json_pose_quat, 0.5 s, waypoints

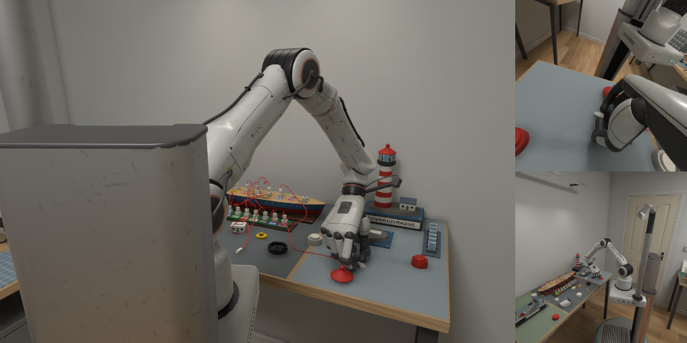R 392 -357 -3, -11 -21 -97, -82 57 -3, 7, tips 24 46 154, 25 86 156, 9 62 94, -14 59 84, -30 58 76. Base. Camera -491 -192 534, 95 11 -29, 11 -99 -2
{"arm": {"position": [0.392, -0.357, -0.003], "rotation": [0.098, 0.461, -0.879, 0.066], "gripper": 0.007, "thumb": [0.024, 0.046, 0.154], "index": [0.025, 0.086, 0.156], "middle": [0.009, 0.062, 0.094], "ring": [-0.014, 0.059, 0.084], "little": [-0.030, 0.058, 0.076]}, "base": [0.000, 0.000, 0.000]}

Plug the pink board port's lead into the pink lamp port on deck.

{"arm": {"position": [0.392, -0.358, -0.005], "rotation": [0.097, 0.461, -0.879, 0.066], "gripper": 0.001, "thumb": [0.024, 0.051, 0.155], "index": [0.026, 0.080, 0.156], "middle": [0.009, 0.062, 0.106], "ring": [-0.014, 0.057, 0.094], "little": [-0.030, 0.056, 0.085]}}
